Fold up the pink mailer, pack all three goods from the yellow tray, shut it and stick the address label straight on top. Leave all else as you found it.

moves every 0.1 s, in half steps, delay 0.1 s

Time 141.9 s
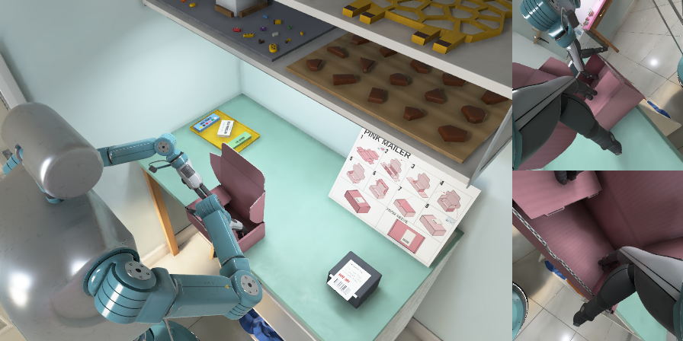C547 R473783429490592463568534565096t515487623i522608623m504606626e487731361 L445772477520598510431507572096t515512623i521393624m504393625e352732481

Ri499494502 L508534509529508521500
Rt500502501i499493502 L503536514532508524500
Ri499491502 L496532518529504521500i500503501
Ri499490502m501503499 L490520518521500516500
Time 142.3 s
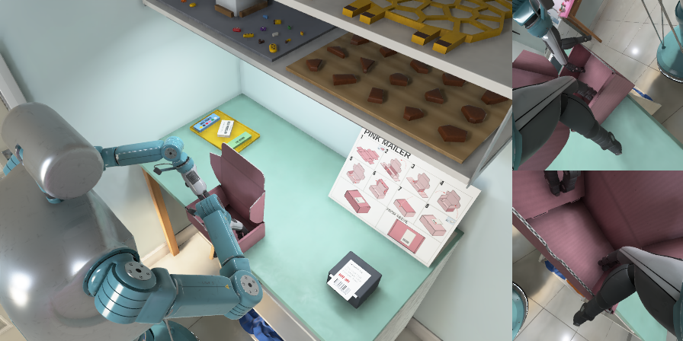C547 R473783429490592463568534565096t515487623i522608623m504605626e487731362 L445778480507596528435484574096t515512623i521393624m504393625e358731481

Ri499489503 L489508517513500510500
Ri499487504 L489500517506500506500i501503501
Ri499484505 L487498518504500504500i501504502
Ri499484504m500502500 L486496520504500504500i501507503m500502501
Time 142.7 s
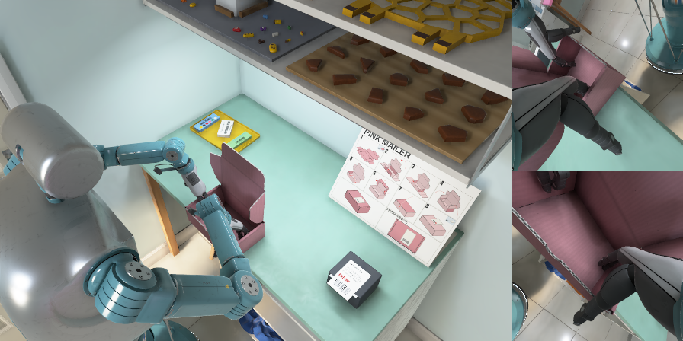C547 R474783429490592463568533565096t515488623i521606624m505607625e487731362 L443779483501594535437474573096t515512623i521390622m504391625e359730482

Ri499484504m499502500 L484496521506500506500m500504501
Rm499501500 L483496525i500512504m500507502
L483496525504500504500i500513505m500508502
Ri501496501m497500501 L483494525506498503500i500515505m500509502
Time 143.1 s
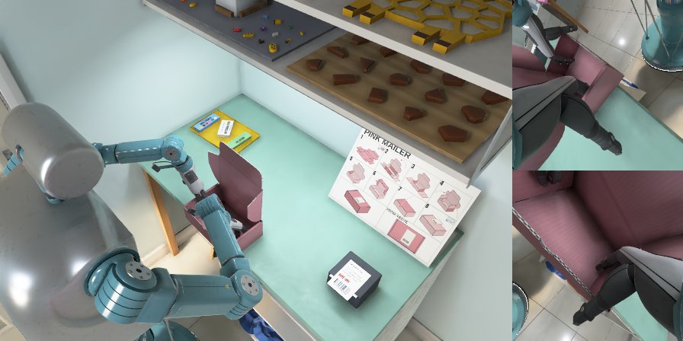C547 R473783429489592463568534565096t516488623i520592628m507608624e487731362 L440778486499593537438471572096t515512623i521387621m504388624e358729483

Ri501501499m497500501 L481494527507498504500i500517506m500511502
Ri501511498m496499502 L480496528i500519506m500512502
Ri500514496m492499502 L481496530506500506500i500520507m500514502
Ri500512497m489498503 L484506524i500522507m500515502
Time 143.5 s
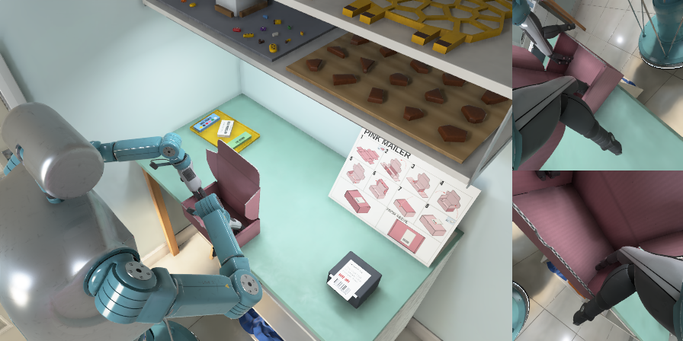C547 R472783430489592463566534567096t516488623i521596627m512609623e486731362 L438777488498592539438468572096t515512623i521387621m504387624e356728484

Ri500508498m487497503 L491514517i500523507m500516502
Rt499500500i500506498m487496503 L496516510i500524507m500516502
Rt500499500m486495503 L499518507i500523506
Rm486494503 L500520506i500522506m500513502
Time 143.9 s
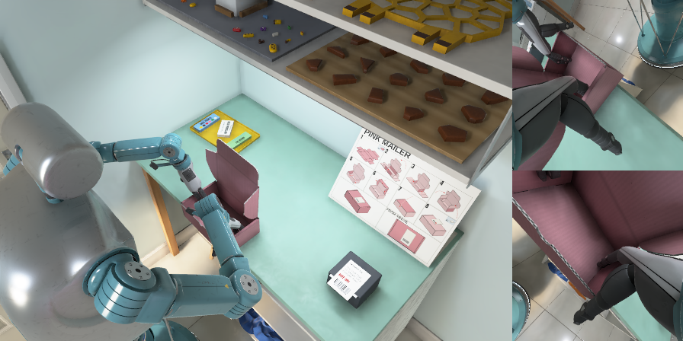C547 R472783430489593464565534568096t515488623i522603625m511610624e487731362 L438778488498592540438468572096t515512623i521393624m504394625e356728484

Rm485493503 L501522504
L503524503m500508501
Rm485492502 L501524501m500504500
Rm485492502 L503522500i501512502m500501500
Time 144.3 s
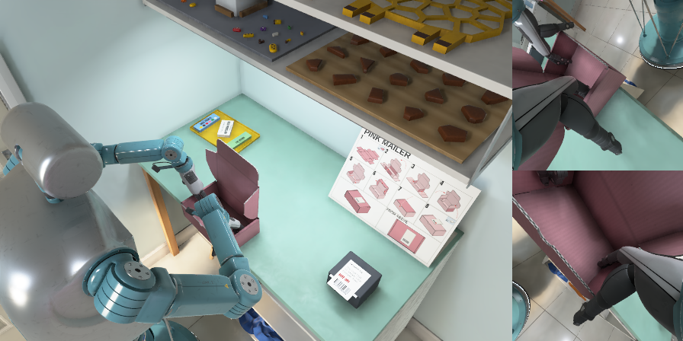C547 R471783431489593464565534568096t515488623i522605624m509609625e487731362 L440780486499592539438468572096t515512623i521400626m504402626e358729483

Rm485492502 L501520499i501510502m500499500
L499518501i502508502m500497500
Rm487493502 Li502507502m500496500
Li502507502m501495500
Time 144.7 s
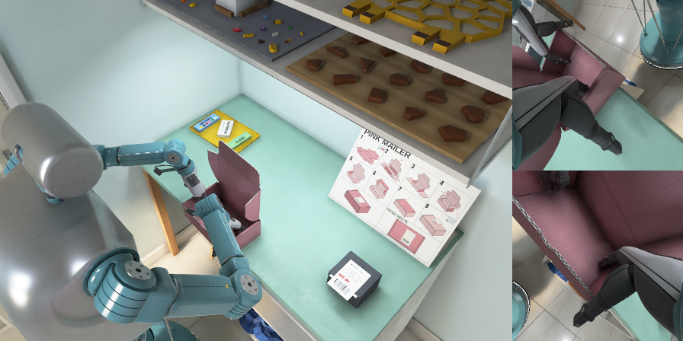C547 R472783430489593464565534568096t515486622i521605624m504606626e487731362 L441781485498592540438468571096t515512623i520399626m504399626e359730482

Rt501502501 Li502507502m501496500
Rt501503501m489495501 Li502507502m501497500
Li502506502
Rt502505502 L493508510m500499500
L490504513i503506502
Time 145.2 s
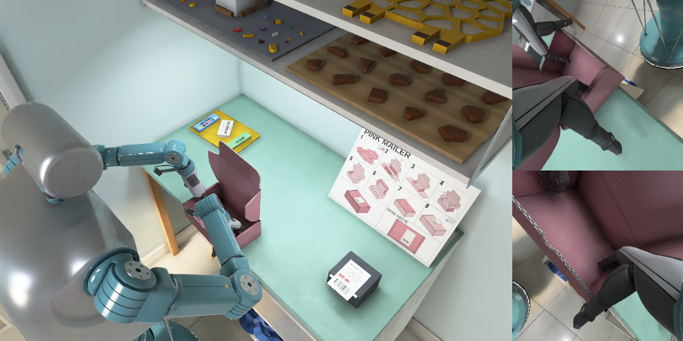C547 R472783430489593464565534568096t514485622i521606624m503606626e487731362 L441781485498592540438468571096t515512623i520397625m505395626e359730482

Rt502506502m490495500 L487500515i503506502m499499499
Rm490496500 L486498517
Ri501501500 L484494518
Rt502503501 L484492518
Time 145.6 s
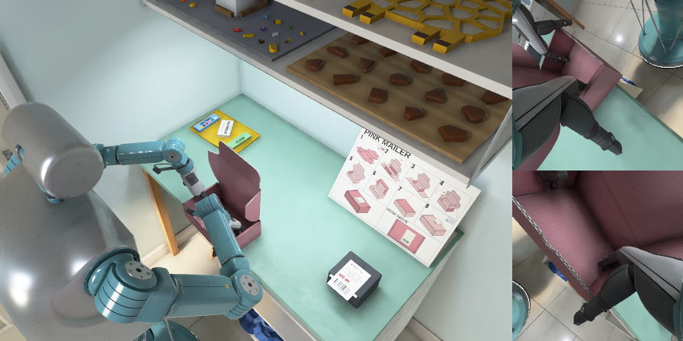C547 R472783430489593464565534568096t515489623i521606624m503606626e487731362 L440781487497591540438467571096t515512623i521391623m504391625e358729483

L486490520i502512504m500503501
L486488522i501514504m500504501
Rm490497501 L483488525i501515505
Rt501502501 L481486527i500517505m500506501
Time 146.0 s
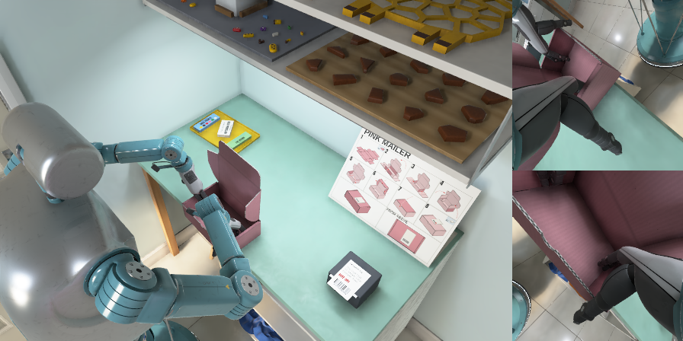C547 R472783430489593464564534569096t516489623i521606624m504606625e487731362 L438779488496591541438465571096t515512623i522389622m504390625e357728484

Rt501501500 L481486527m500507501
Rt500501500 L480486528i500519506m500507501
L481492527i500519505m500508501
Rt499504502 L484502524i500520506
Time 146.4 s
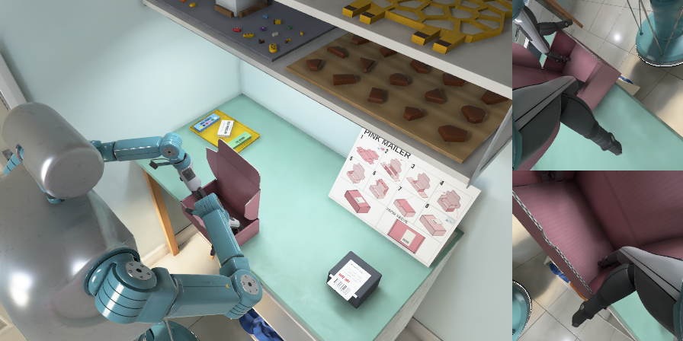C547 R471783431489593465563534569096t517486622i522606624m508608625e487731362 L437777489496591542438465570096t515512623i522390622m504391625e356727485

Rt498505502i499499500m486494501 L488510520i499521505m500508501
Rm486493501 L491514517
Rt498502500m485493501 L494514511i499521505m500509502
Rt498502500 L497512506i499518504
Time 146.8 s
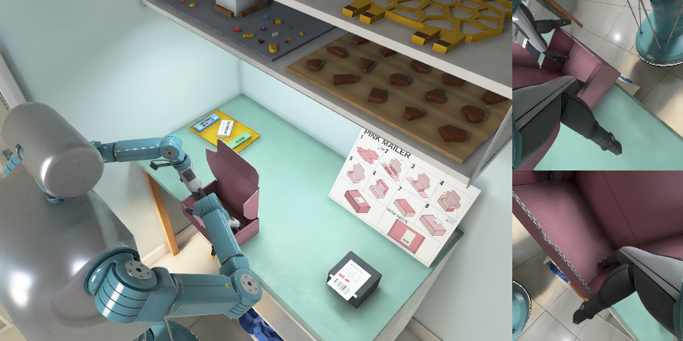C547 R471783431489593464564534569096t517489623i521602625m508608624e486731362 L437779489496591542438465570096t515512623i522393623m504393625e356728484

Rt497501500m485493501 L501510504i499517504
Rm484493502 L504508501
Ri501505499 L504510499
Rt500501500i501506498m485494502 L503512497
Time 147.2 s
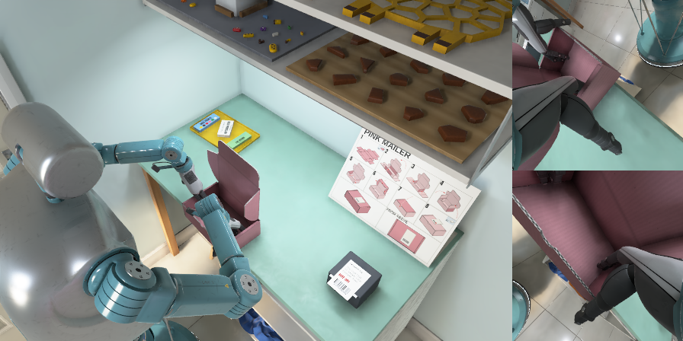C547 R472783430489593464564534568096t514489623i520601626m504606625e487731362 L439781488497591541438466571096t515512623i521396624m504396626e357729484

Rt501501500i502506498 L504514496m500503500
Rt501500500i502506498m488495501 L506516494
Rt501499500i503505498 L504516496m501500500
Rt501499500i503505498m490496500 Li501512503m501499500
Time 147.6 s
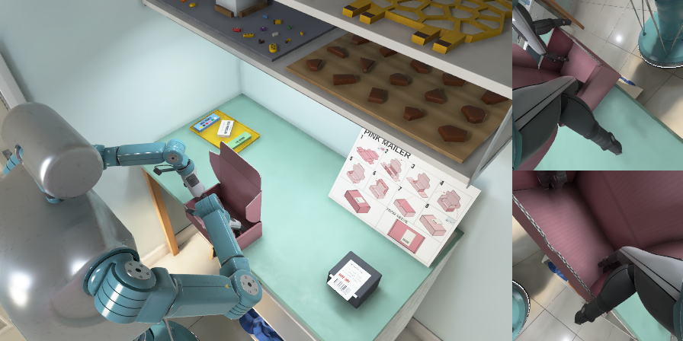C547 R472783430489592463565534568096t514489623i519605624m500605626e487731362 L441782485497591540438467571096t515512623i520400625m504399626e359730482

Rt502499500i504505499 Li501510502m501497500
Li501510502m500496499
Rm491497500 Li502510502
Ri505504499m492497500
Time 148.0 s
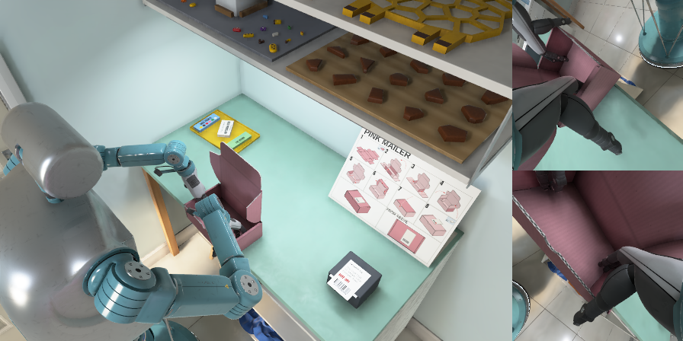C547 R472783430489592463566534567096t515487623i520606624m500605626e487731362 L441782485497591540438467571096t515512623i520400626m505395626e359730482

Rt501501500m493498500 Lm500499500
hold
Rt500501500i505504499m494498500
Rt499500500m494498499
Rm494499499
Rm495499499
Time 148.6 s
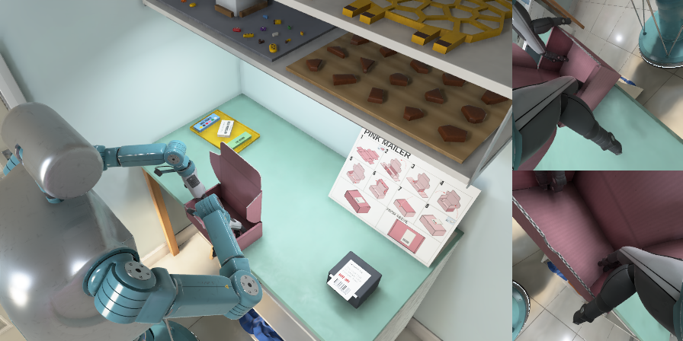C547 R472783429489592463566534567096t516488623i521606624m501605626e487731362 L441782485497591541438467571096t515512623i521400626m504394625e359730482

Rm495499500
Ri504503499m496499500
Rm496499500
Rm496499500
Rm496499500
Ri502502499m496499500
hold
Ri501502499m497500500
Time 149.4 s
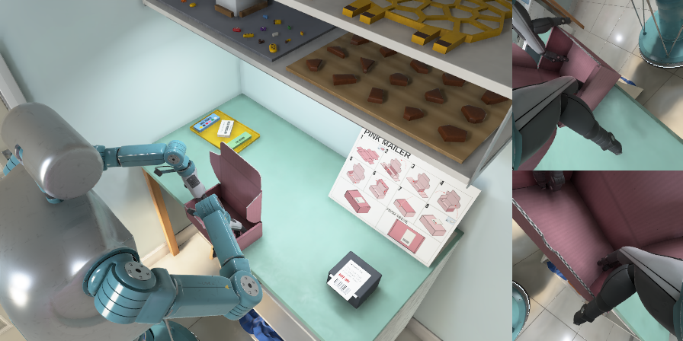C547 R472783429489592464567534566096t515488623i523606624m503606625e487731361 L441782485497591541438467571096t515512623i521400626m504394625e359730482

hold
Ri500502499
L497506506
Ri499501499m497500500
hold
Ri499499500m498501500
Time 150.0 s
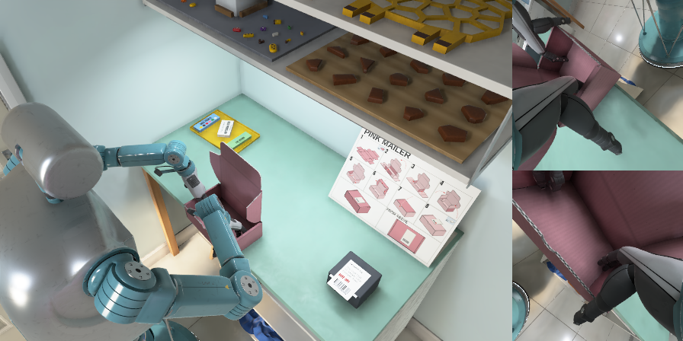C547 R472783429489593464567534566096t515488623i523607623m503606625e487731361 L441782485497591541438467571096t515512623i521400626m504394625e359730482

Ri498495502
Ri498493503
Ri497491503
Rm499501500
Ri497491502
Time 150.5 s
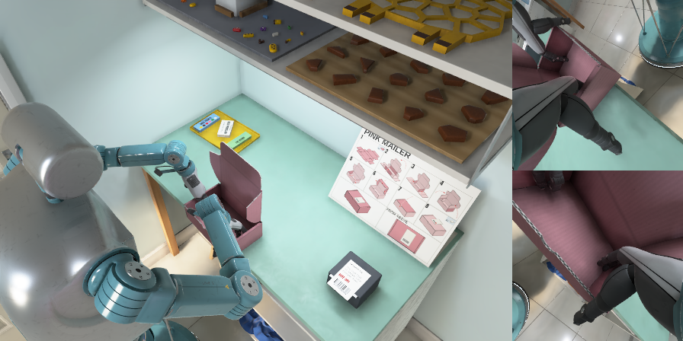C547 R473783429489593464567534566096t515488623i523605624m503605626e487731361 L441782485497591541438467571096t515512623i521400626m504394625e359730482

Ri496490502
Ri496490502m499502499
Ri497489502
Ri498488503m499503499
Ri498487503
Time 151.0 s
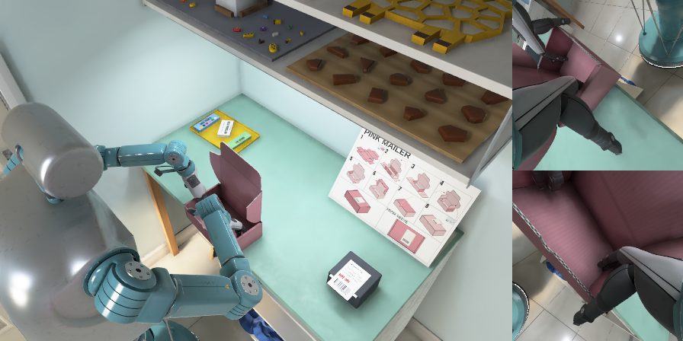C547 R473783429489593464567534566096t515488623i520603625m504605625e487731362 L441782485497591541438467571096t515512623i521400626m504394625e359730482

hold
Ri499489502m499503500
Rt500501500i500491502
Ri501494501
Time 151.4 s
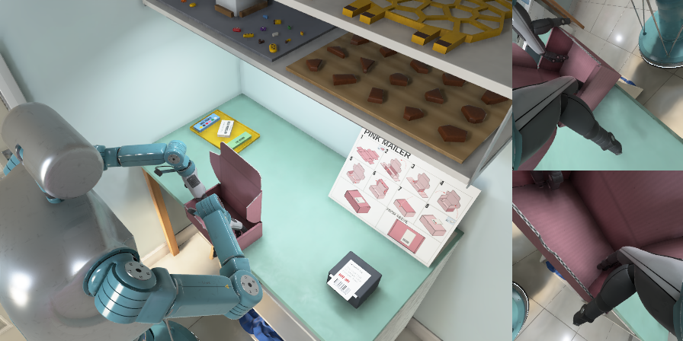C547 R473783429489592463567534566096t515487623i518596626m505606625e487731362 L441782485497591541438467571096t515512623i521400626m504394625e359730482

Ri502507499
Rt500501499i502513497
Rt500500501i502514497m497502501
Ri502516496
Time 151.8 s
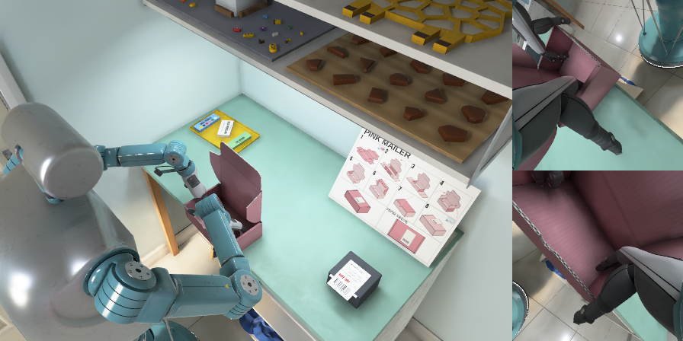C547 R473783429490592463567534565096t516489622i520594627m505607624e487731362 L441782485497591541438467571096t515512623i521400626m504394625e359730482

Ri502515495
Ri503514495
Ri503510496m496500501
hold
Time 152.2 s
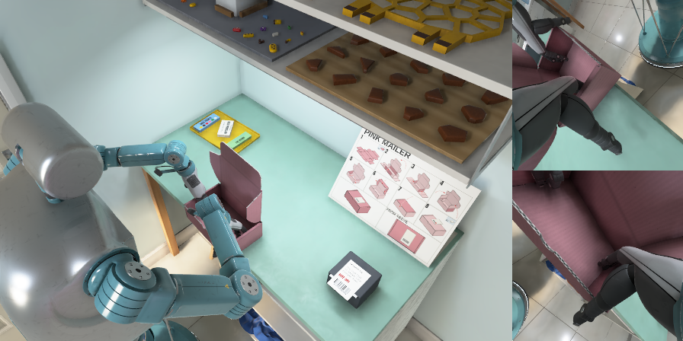C547 R473783429490592463567534566096t515487623i521606624m505607625e487731362 L441782485497591541438467571096t515512623i521400626m504394625e359730482

Rt500501500
Rm496500502
Ri501504498
Ri501503499
Ri500501499
Ri499498501 Li500510502
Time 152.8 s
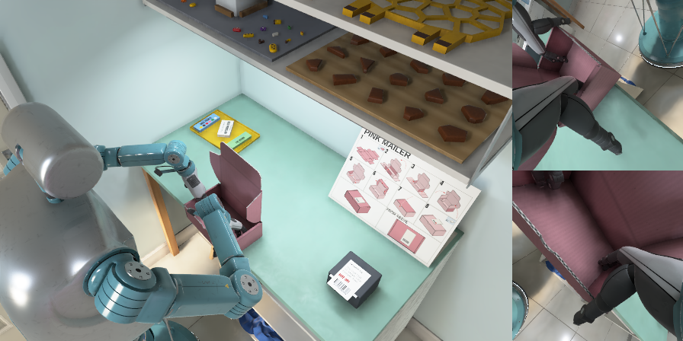C547 R473783429490592463567534566096t515488623i522610623m504606625e487731362 L441782485497591541438467571096t515512623i521400626m504394625e359730482

Ri499497501
Ri499498501
Rt500501500i499498501
Ri499497501 Li501510502
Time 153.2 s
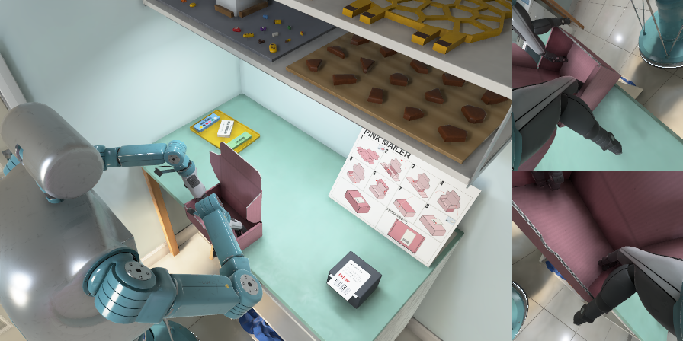C547 R473783429490592463567534566096t515488623i522608623m504606626e487731362 L441782485497591541438467571096t515512623i521400626m504394625e359730482

Rt500502500
Rt500500501 L497504506
Rt500499500i500502499m496502500 L496498510
L494492517501504501500
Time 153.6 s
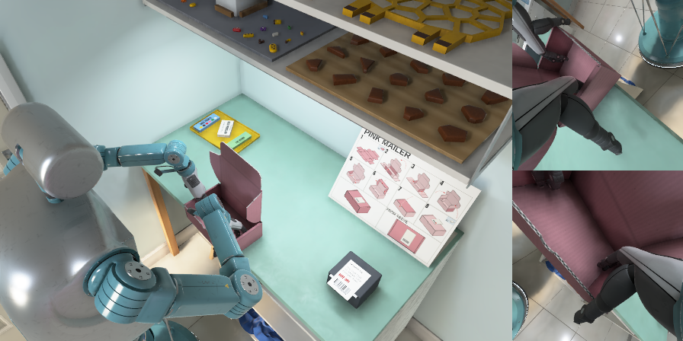C547 R473783429490592463567534566096t515489623i521603625m504606626e487731362 L441782485497591540438467571096t515512623i521400626m504394625e359730482

L496488521
Ri501504499 L494486523501504501500
Ri501504499 L487490527500502500500
Ri501505498 L481498530497500497500
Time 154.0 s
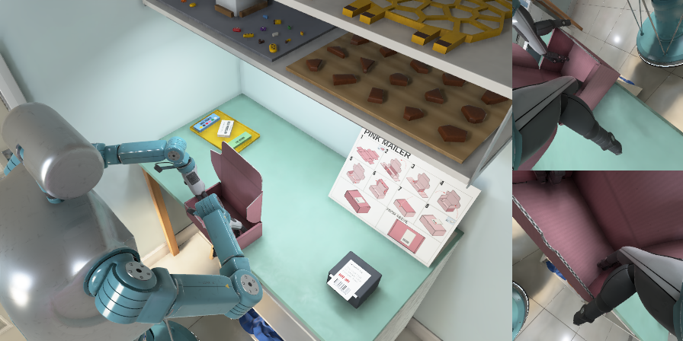C547 R472783430489592463567534566096t515488623i521603625m505606625e487731362 L441780487498591541440466573096t515512623i521397625m504394625e360729483

L484504524494500497500
Ri499503499m493501501 L488506520493502496500
Rm493500501 L491508517492502494500
Rm490500501 L490508515490502493500
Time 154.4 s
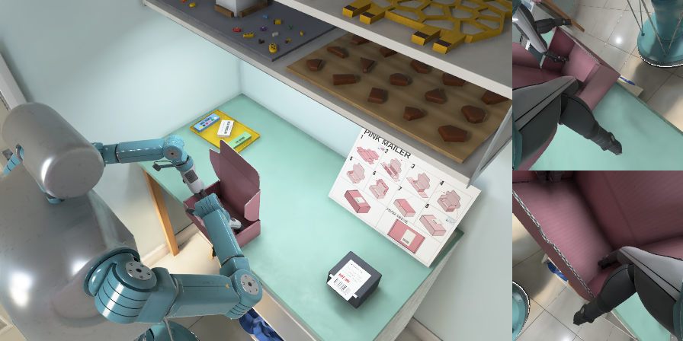C547 R472783430489593464565534568096t515488623i522608623m509608625e487731362 L439781489499592539439469573096t515512623i522397625m504394625e358728484

Ri499498500m489500501 L489508517490502493500
Ri499498501 L489510517490502493500
Rm488499501 L487512518490502493500i500512503
Rm487499501 L486516520490502493500i499511502
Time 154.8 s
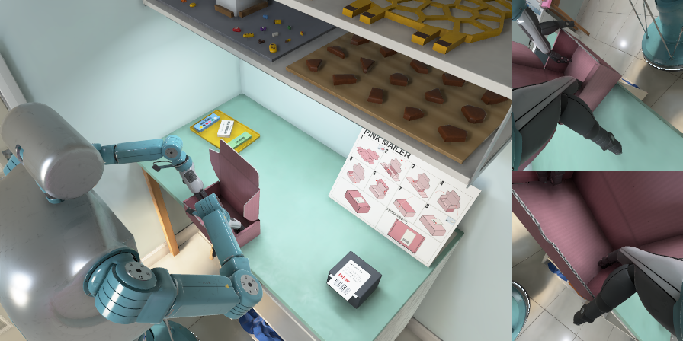C547 R472783430489593464565534568096t515488623i521607624m509608625e487731362 L440783489503594534438475575096t515512623i521400626m504394625e356729483

Rm486498501 L484518521492502494500
Rm486498502 L484520521493502493500
Rm485497502
Rm487497502
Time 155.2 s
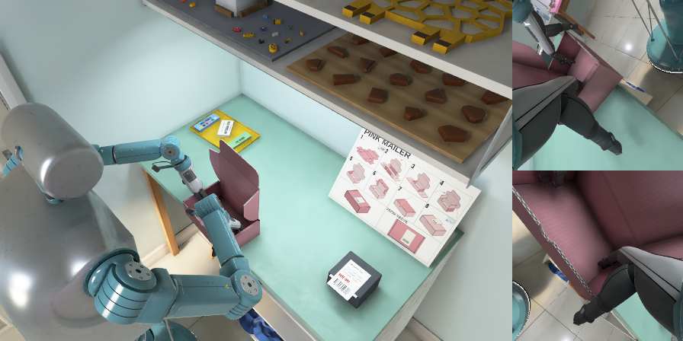C547 R472783430489593464565534568096t515488623i521606624m508608625e487731362 L440784489507595529437482575096t515512623i520402626m504394625e355730483

Rm486497501
Rm486496501
hold
Rm485496501 Li501507502
hold
Rm484495501 Li501508502
hold
Rm484495501 Li500510502
Rm483494501 Li500510502
Li500510502
Li500510502
Rm483494501
hold
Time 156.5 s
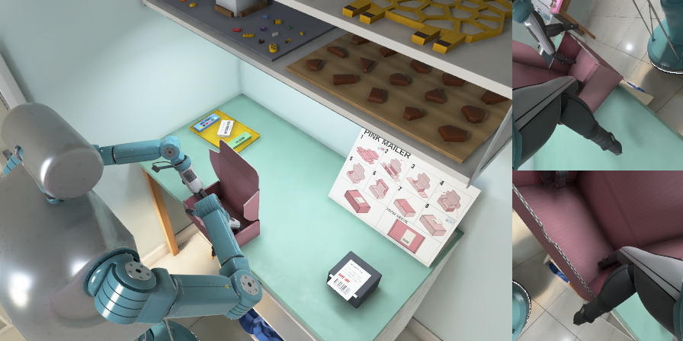C547 R471783430489593464564534569096t515488623i521606624m505607625e487731362 L440784489507595529437482575096t515512623i521402626m504394625e354730483

Rm483493501
hold
hold
hold
hold
Rm483492501
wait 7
Rm482492501
hold
hold
Rm482491501
hold
hold
hold
hold
Rm482492501 L491512520498502510500
L497508517500500520500
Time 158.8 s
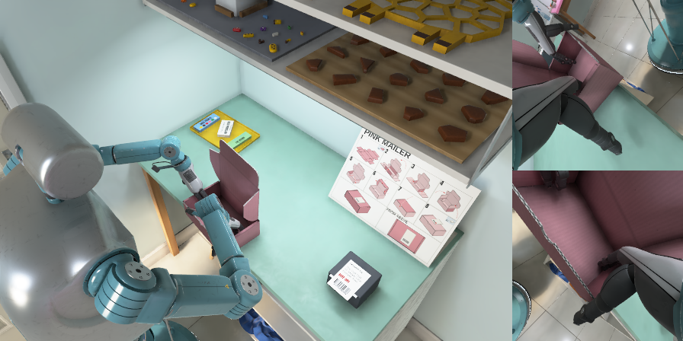C547 R471783431489593464563534569096t515488623i521606624m505606626e487731362 L440784489507595529437482575096t515512623i521402626m504394625e354730483

L506502514503500523500
Rm483494500 L510500510503500523500i500509502
Ri501500500 L510498507501498524500i501510502
L508496506501498524500i501511502
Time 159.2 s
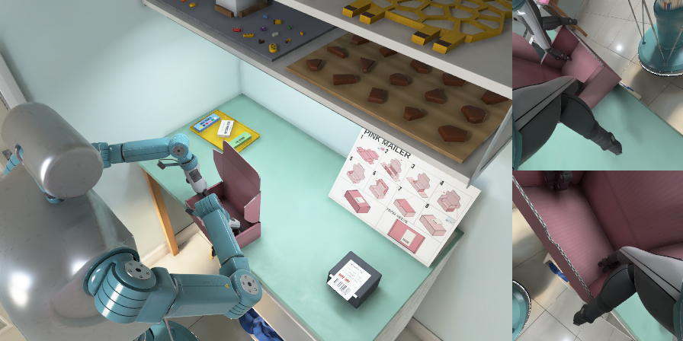C547 R471783430489593464564534569096t515488623i520606624m500604626e487731362 L442783489493595531440471574096t515512623i520399625m504394625e364728483

Ri503500500m487496499 L503498506501500516500i502512502
Rm488497499
Rm490498499
Ri505500500 Li501515504
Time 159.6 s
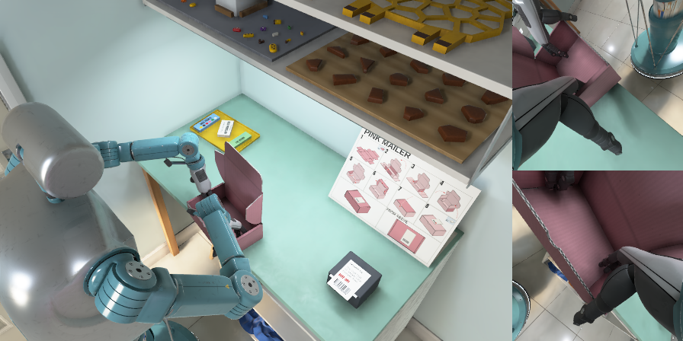C547 R472783430489592464565534568096t515488623i518606624m498604626e487731362 L443782488483593532443464574096t515512623i521395624m504393625e371726483

Rm491499499 Lm499501500
Rm492499499
Rt501502500i506499501m493500499 Li501515503
Ri506499501m493500499
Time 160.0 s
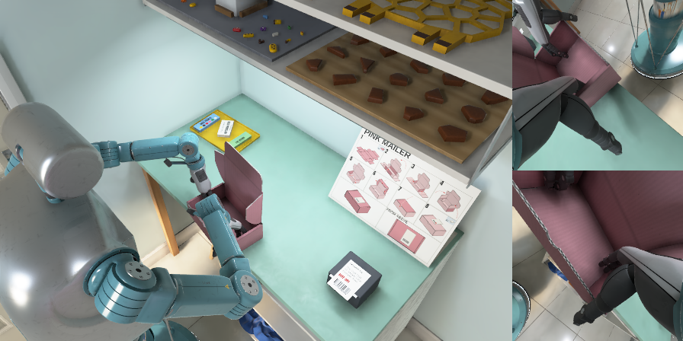C547 R472783430489593464566534567096t515488623i519606623m498604626e487731362 L443782488483593532443464574096t515512623i521396625m504393625e371726483

Ri507499501m493500499
Rt499499500i507499500m494501499
L496506507
Ri506498500m494502499 L497516506
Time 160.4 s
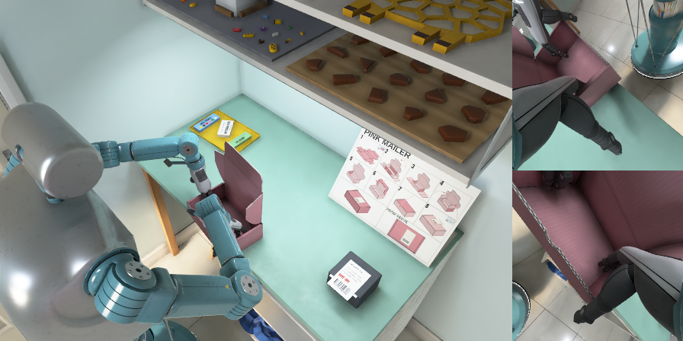C547 R472783429489593464566534567096t515489623i521606624m500605626e487731361 L443782488483593532443464574096t515512623i521396624m504393625e371726483

R503516492490508501500i506497501m495502499 L497520506
R496510501491516503500i505494502 Li501515503
R490502513491520506500i505492503m496502499 L493516507i501514503m500499500
R484496518494520506500i504490503m496502499
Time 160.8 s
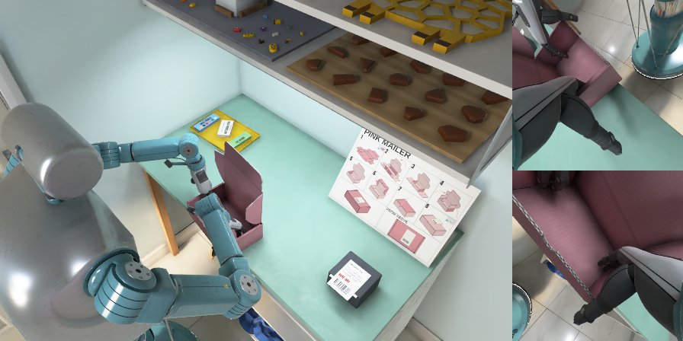C547 R472783430486592464570535562096t515488623i522606624m500606625e486732362 L444783488484594531442466574096t515512623i522399625m504396625e371727482

R480484520499518507500i503491502m497502499 Li500513503m500497501
R483466517506514509500i499496501m501501499 Lm500495500
R477452517514510509500i497506499m504500500 Li500509502m500493500
R464442518524510504500t500499500i496508498m506499501 Li500506501m500491500
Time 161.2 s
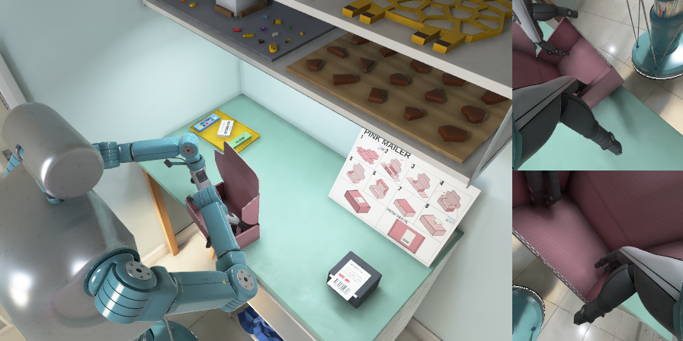C547 R468778434478592468575537555096t515488623i525597626m498608624e483732366 L443783488484594531442466574096t515512623i522404627m504400626e370727482

R449438522530510502500i497507498m505499501e496504501 Lm500489500
R435440528534508500500i498503499 Li499505500m500488499
R428452537534508500500e483504522 Li499504501m500487499
R420472547530506499500e478496538 Li499505501m500487498
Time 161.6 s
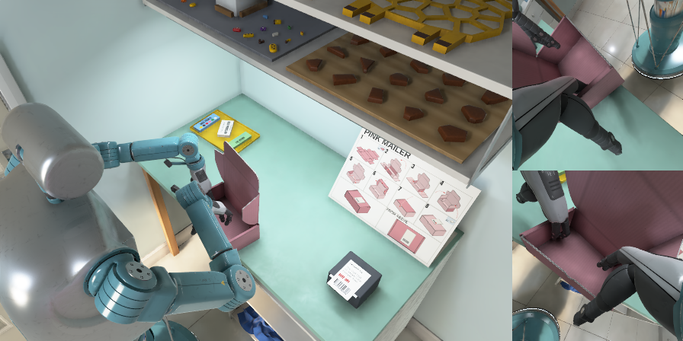C547 R456765440475597492578525557096t515487623i521603625m504607625e482733367 L443783489484594531442466574096t515512623i522403626m504399626e370727483

R419488554525504497500e466500545 Li499507501m500486498
R417496556524502496500e451508545 Li499505501m500486498
R423500553521502496500e450510541 Lm500485498
R437502547517502497500e456506535 Li499505501m500484497
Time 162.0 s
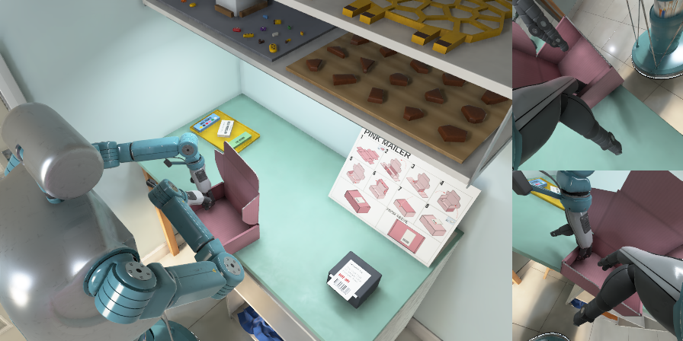C547 R438762452478597511580512558096t515487623i521606624m504607625e475733376 L443783489484594531442466574096t515512623i521401626m504398626e370727483

R453506541511502500500e466498531 Lm500484497
R466510539506500500500e480486531 Lm500483497
R478510529e491482528 Lm500483496
R491506517 Lm500482496
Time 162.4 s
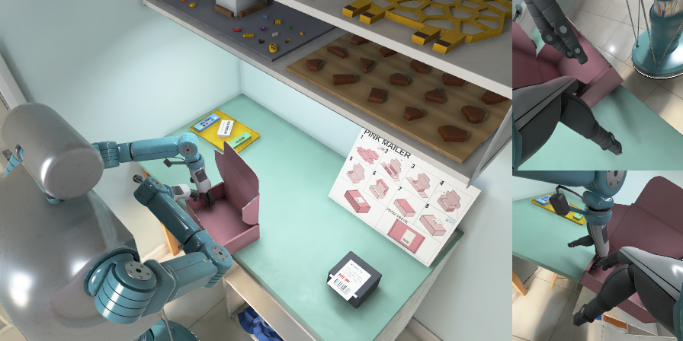C547 R428763461479596518581507558096t515487623i521606624m504607625e467733384 L443783489484594531442466574096t515512623i521401626m504397626e370727483

hold
R501500501 Lm499481496
hold
Li499507501m499481496
hold
Li499508502
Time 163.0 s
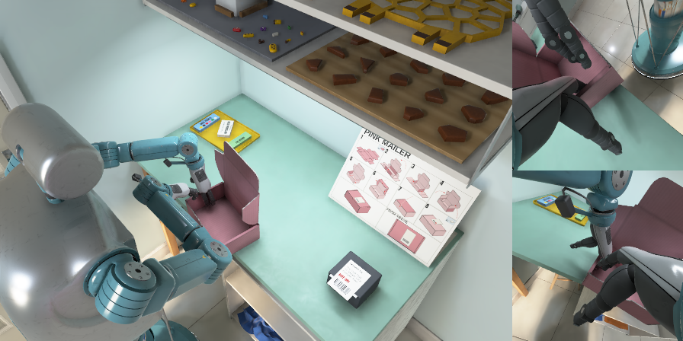C547 R428764462479596518581507558096t515487623i521606624m504607625e467731385 L443783489484594531442466574096t515512623i521401626m504394625e370727483

Li499509502m500482496
Lm500482496
Li499507501
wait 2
R501502501
R501512510e504490507
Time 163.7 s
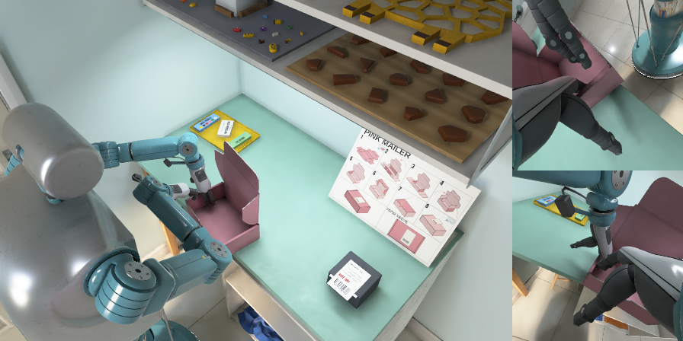C547 R428764462479596518581507558096t515487623i521606624m504607625e467731385 L443783489484594531442466574096t515512623i521401626m504392625e370727483

R501522516e507482513 Li499508502m500485497
R501522513e507484510
R500520506e507490504 Lm500486497
R501520501e507494501 Lm500487497
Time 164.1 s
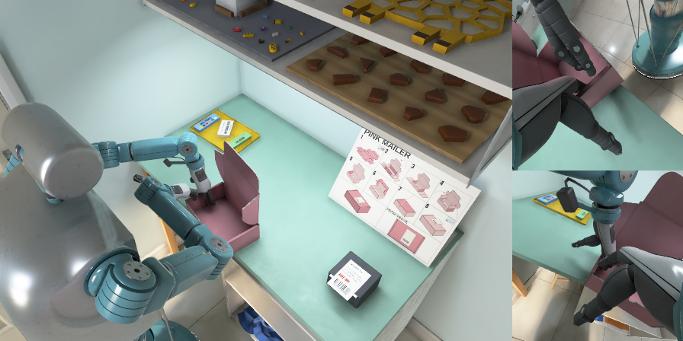C547 R428767464479596518581507558096t515487623i521606624m504607625e468729387 L443783489484594531442466574096t515512623i521401626m504391625e370727483

R501518501e507494501 Li499508501
R501512501 Li499507501m500487498
Lm500488498
Li499507501
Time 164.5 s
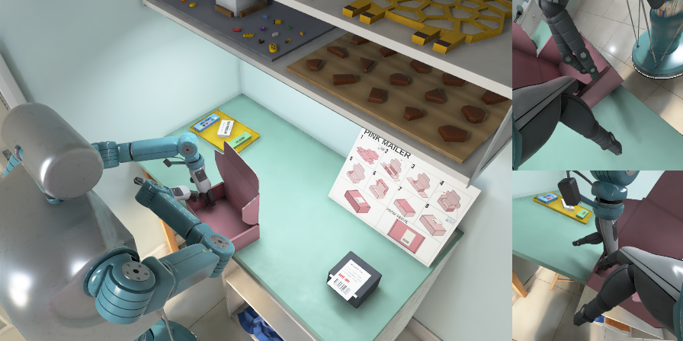C547 R428769464479596519581506558096t515487623i521606624m504607625e469727388 L443783489484594531442466574096t515512623i521401626m504392625e370727483

Lm500488498
Li499508502m500489498
Li499509502
Li499508502
R503512500 Li499507501
